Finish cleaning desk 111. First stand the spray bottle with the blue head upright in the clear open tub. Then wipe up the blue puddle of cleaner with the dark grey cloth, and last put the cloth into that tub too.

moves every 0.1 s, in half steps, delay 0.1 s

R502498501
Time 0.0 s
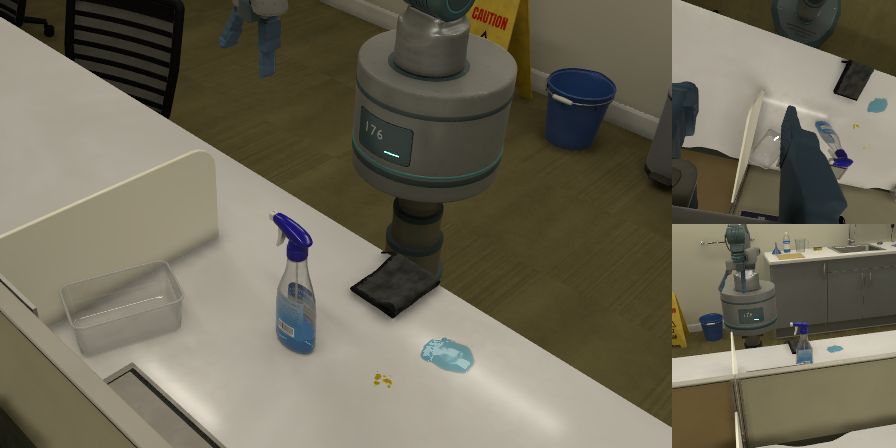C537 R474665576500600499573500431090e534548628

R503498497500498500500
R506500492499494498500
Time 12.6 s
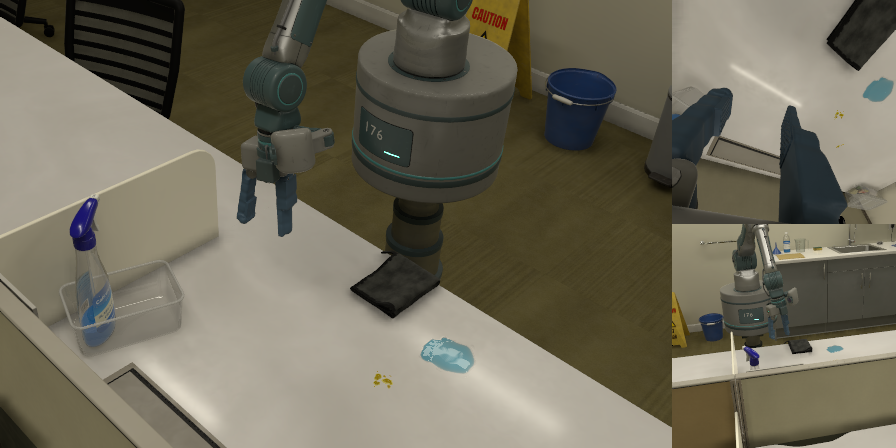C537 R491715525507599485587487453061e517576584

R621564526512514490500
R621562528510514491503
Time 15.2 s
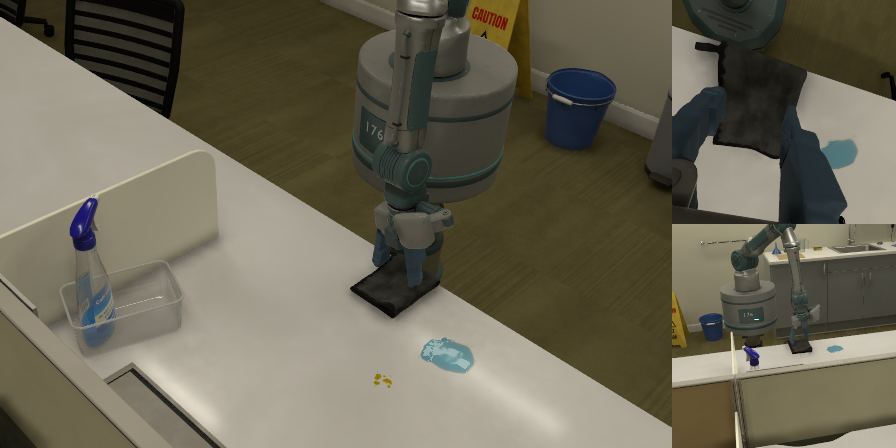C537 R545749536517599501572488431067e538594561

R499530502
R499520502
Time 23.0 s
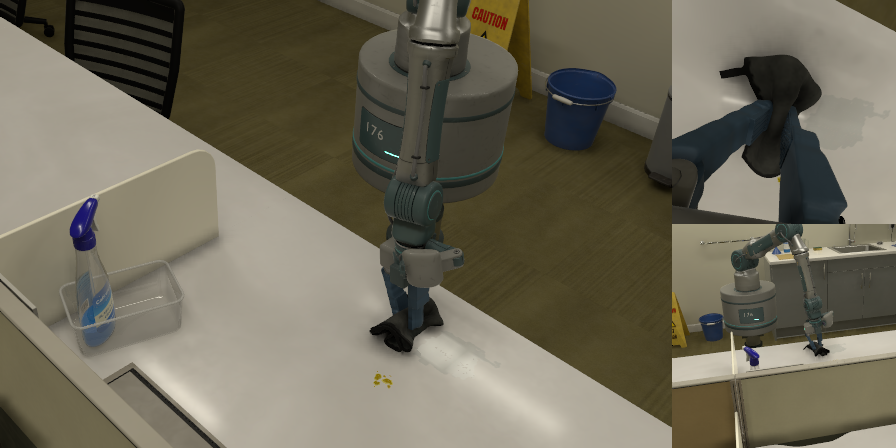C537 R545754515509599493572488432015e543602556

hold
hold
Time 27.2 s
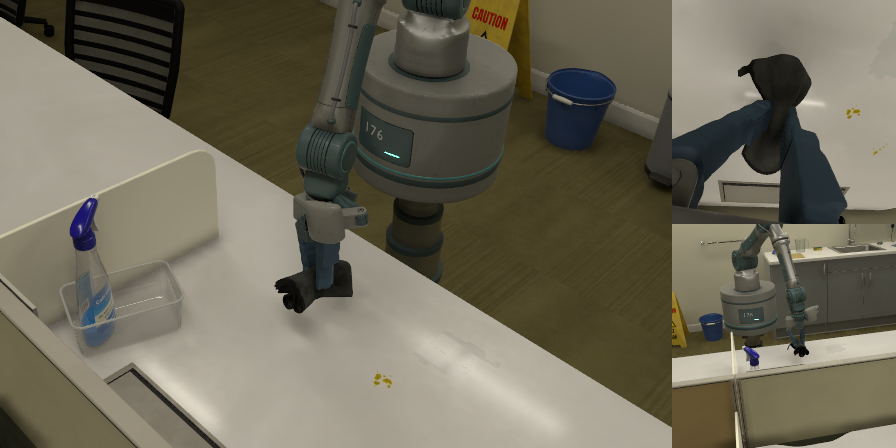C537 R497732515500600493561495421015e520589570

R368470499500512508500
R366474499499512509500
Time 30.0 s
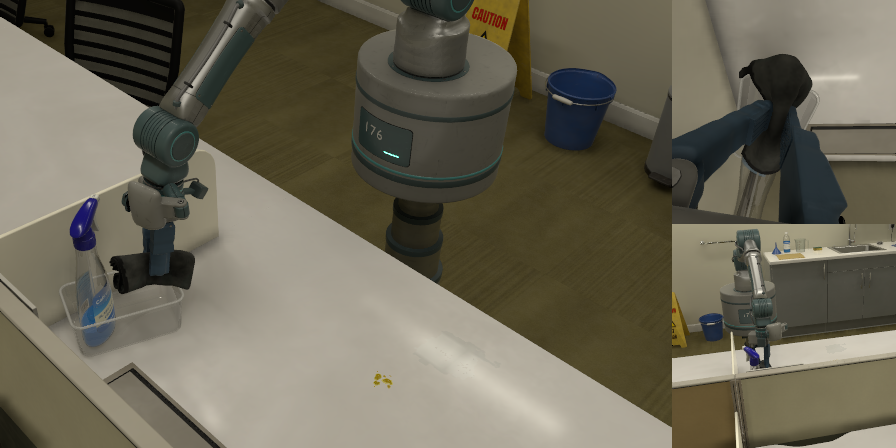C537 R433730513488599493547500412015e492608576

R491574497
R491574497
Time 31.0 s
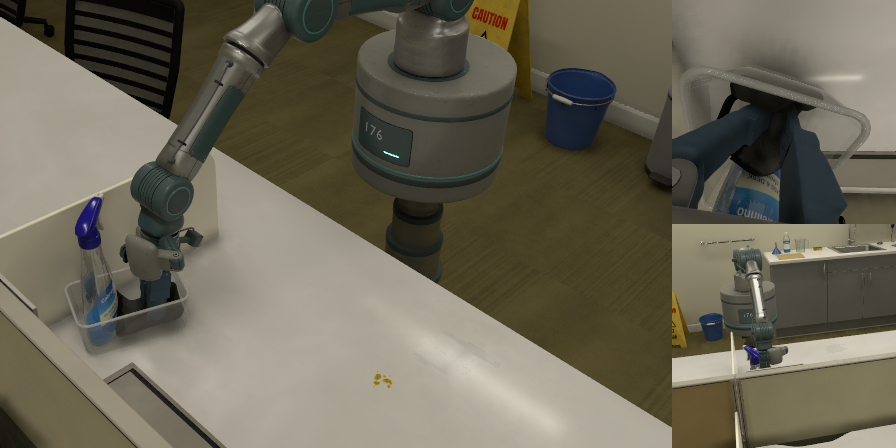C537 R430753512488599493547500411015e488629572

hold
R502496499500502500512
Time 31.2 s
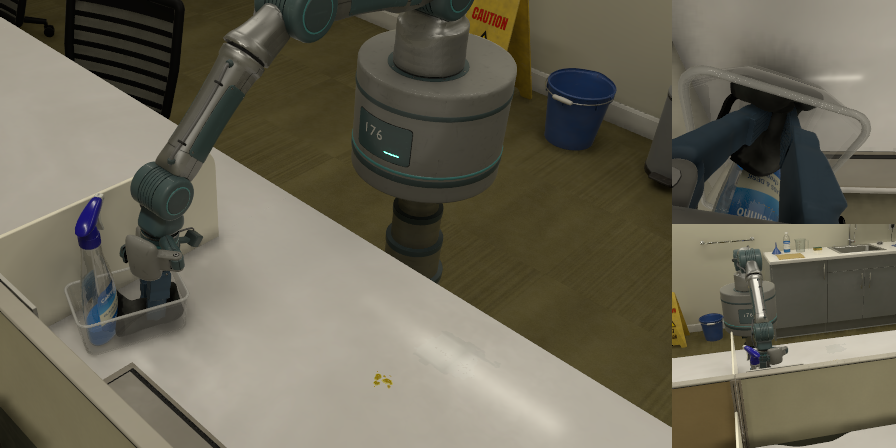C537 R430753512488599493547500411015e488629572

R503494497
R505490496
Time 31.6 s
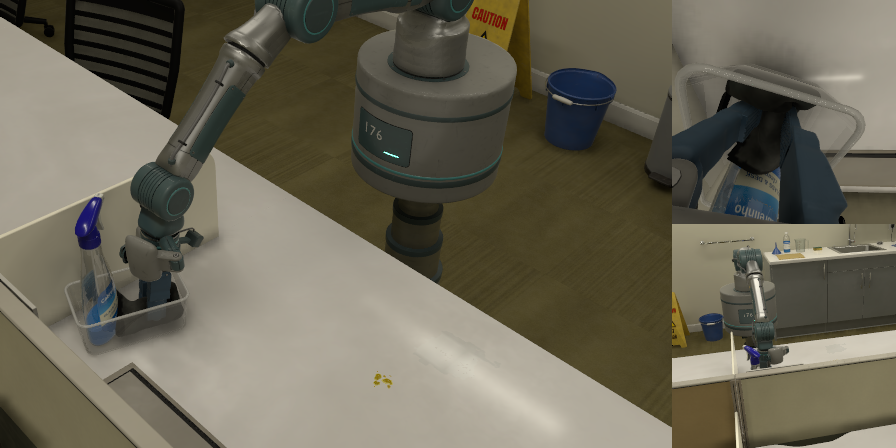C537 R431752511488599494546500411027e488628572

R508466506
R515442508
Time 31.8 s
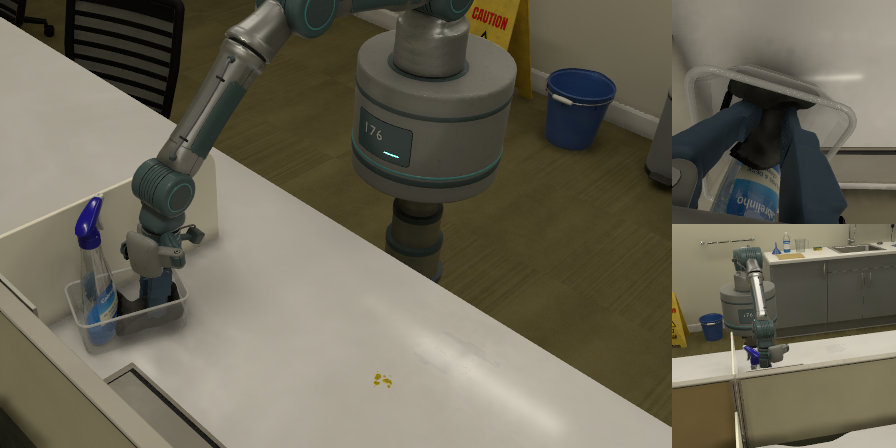C537 R432749511488599494546500411027e489626572

R521416513500500500507
R530396516
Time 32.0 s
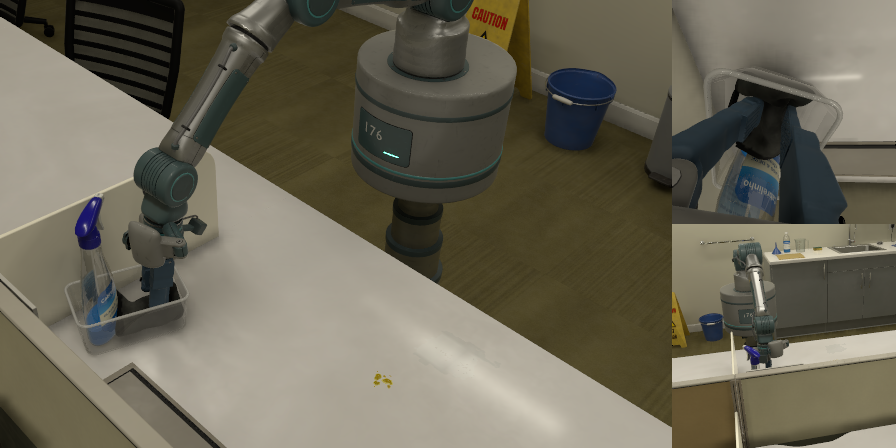C537 R433741512488599493546500411030e491618573

R538392522500500500522
R549394529
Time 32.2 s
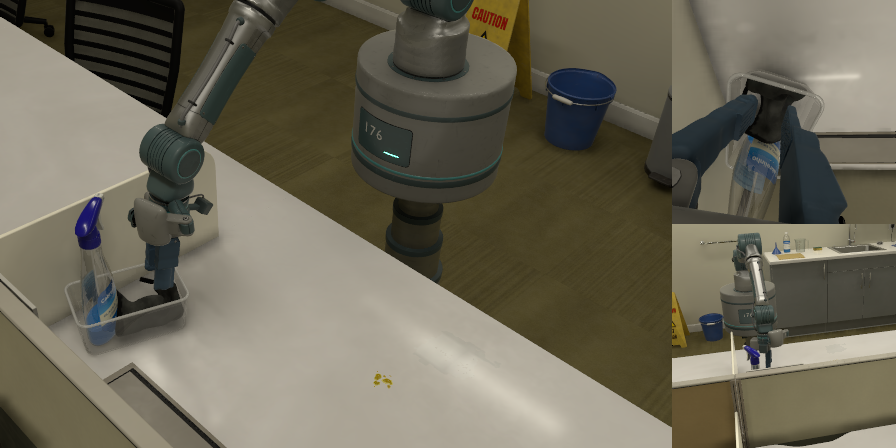C537 R437731514487599493546499411048e494607576

R554400534502500499522
R559408534
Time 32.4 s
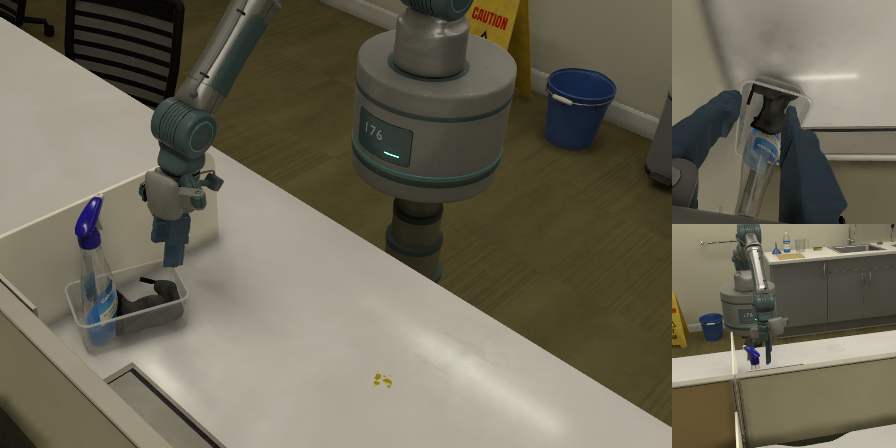C537 R442721517487599493546500411066e498596579

R556422531501500498511
R544442526
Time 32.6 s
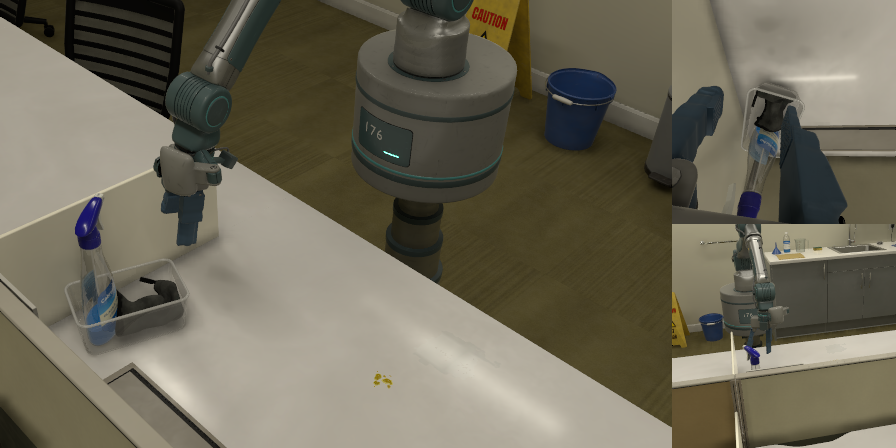C537 R448713520487599493546500411077e502587582

R527464519
R511482509
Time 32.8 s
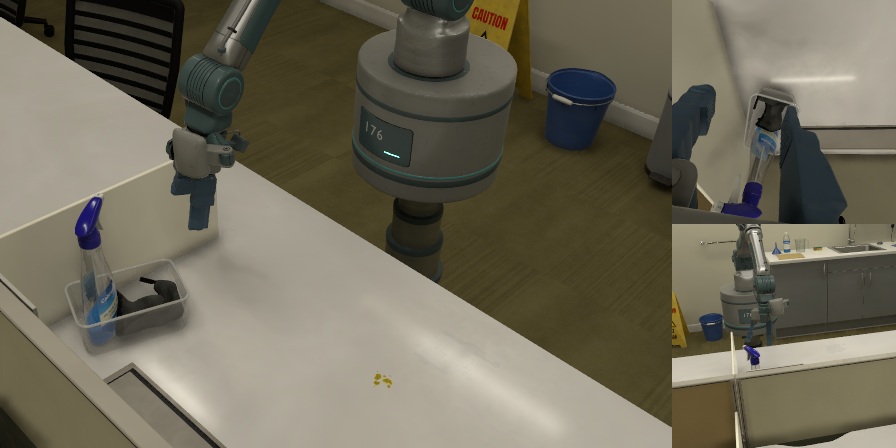C537 R451709522487599493546499411077e505583584

hold
hold
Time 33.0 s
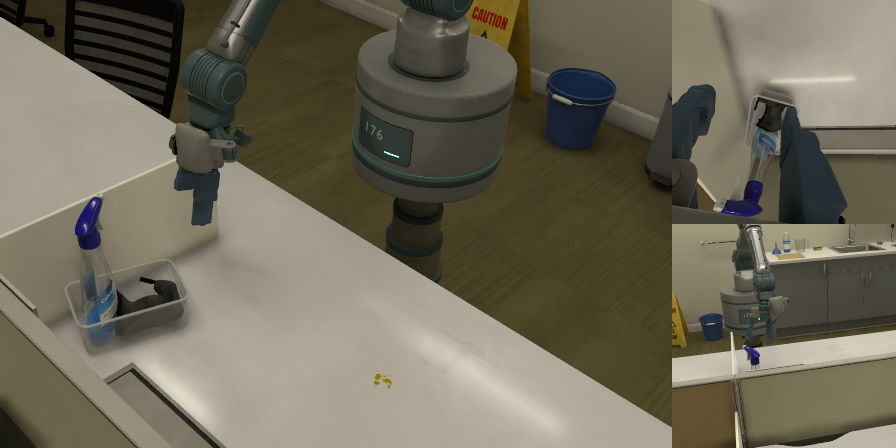C537 R451708522488599493546500411077e505583585

hold
hold
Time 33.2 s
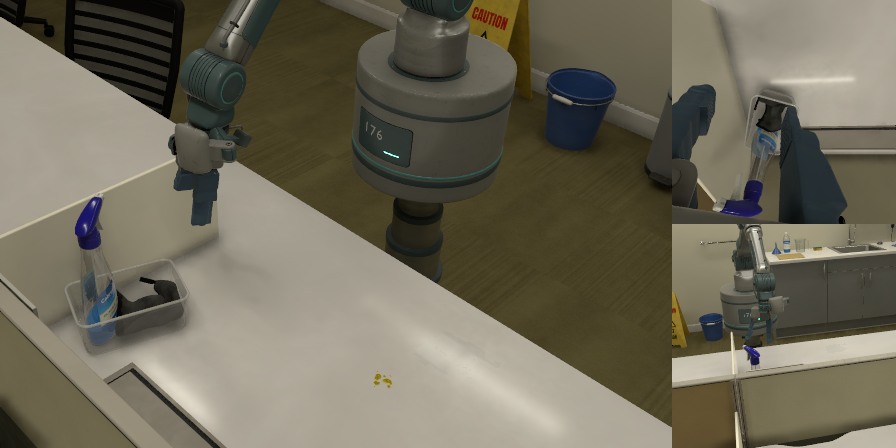C537 R451708522488599493546500411077e505583584

hold
hold
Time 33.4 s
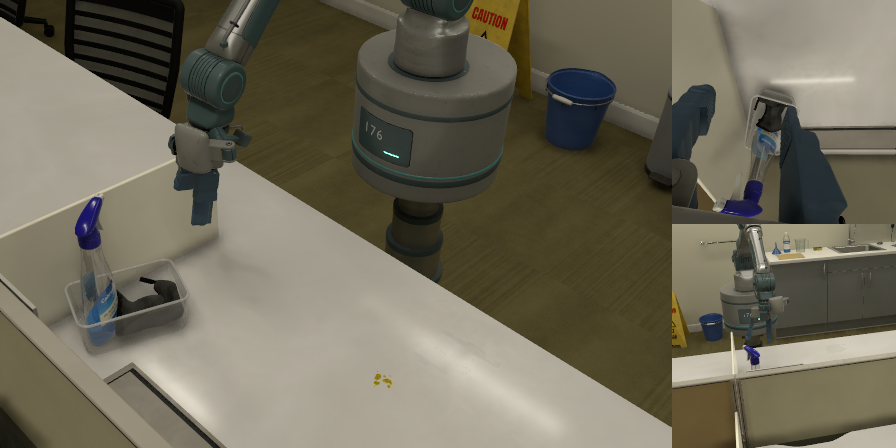C537 R451708522488599493546500411077e505583584

hold
hold
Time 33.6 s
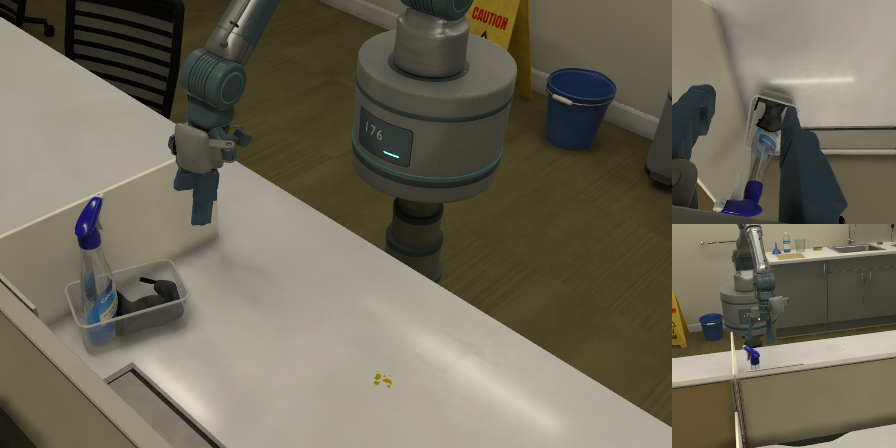C537 R451708522488599493546500411077e505583584

hold
hold
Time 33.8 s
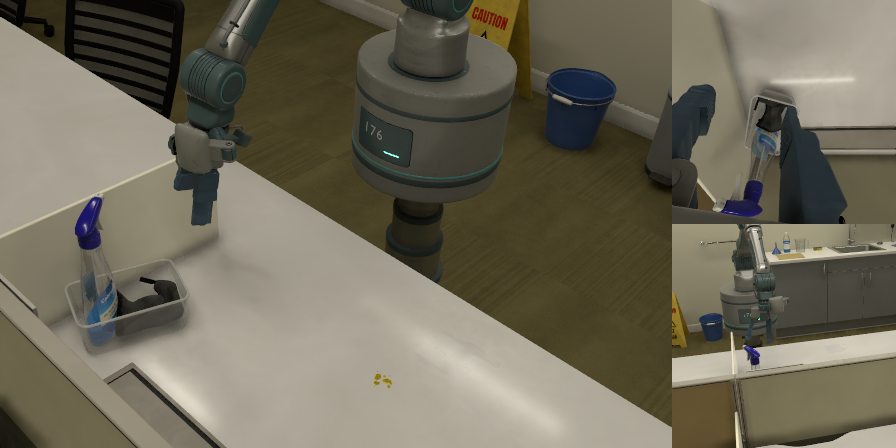C537 R451708522488599493546500411077e505583584

hold
hold
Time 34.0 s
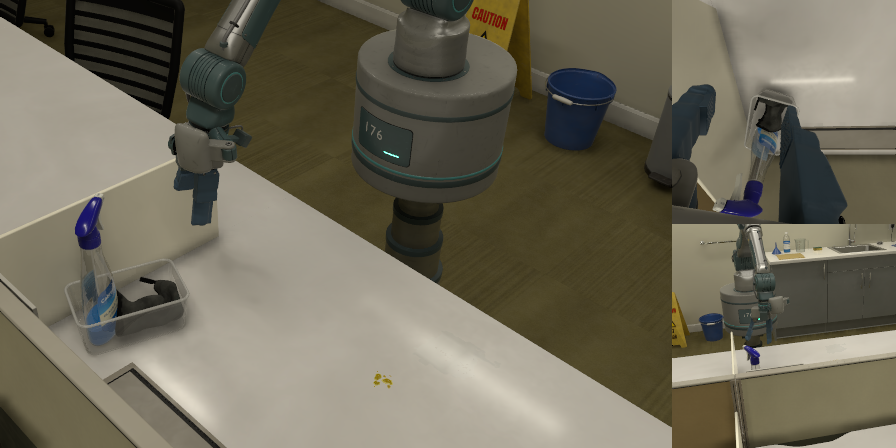C537 R451708522488599493546500411077e505583584

hold
hold
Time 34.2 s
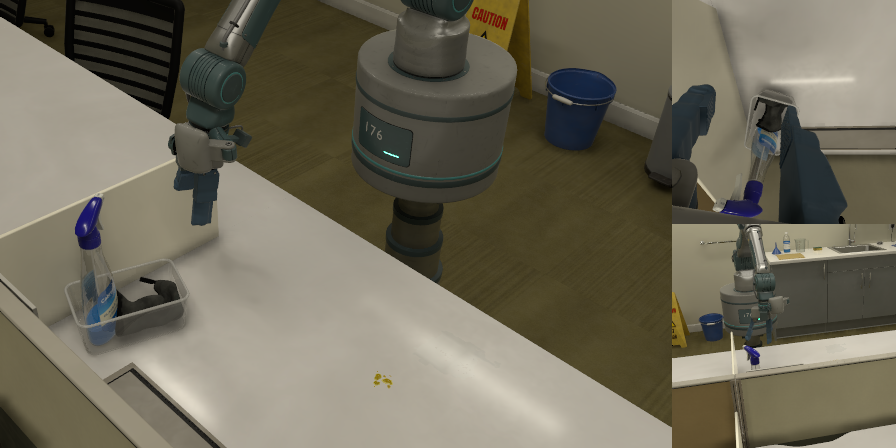C537 R451708522488599493546500411077e505583584

hold
hold
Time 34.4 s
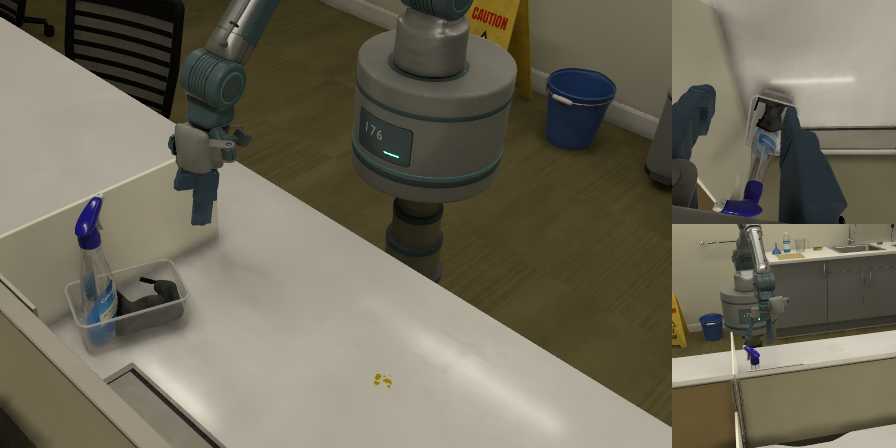C537 R451708522488599493546500411077e505583584

hold
hold
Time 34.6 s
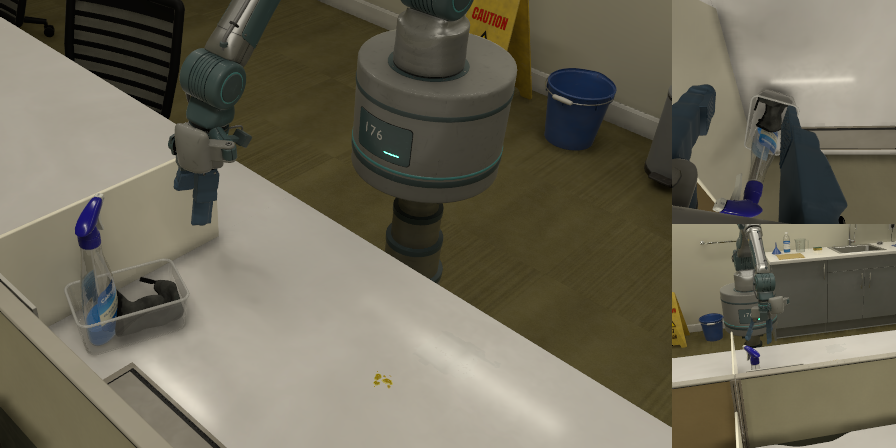C537 R451708522488599493546500411077e505583584

done
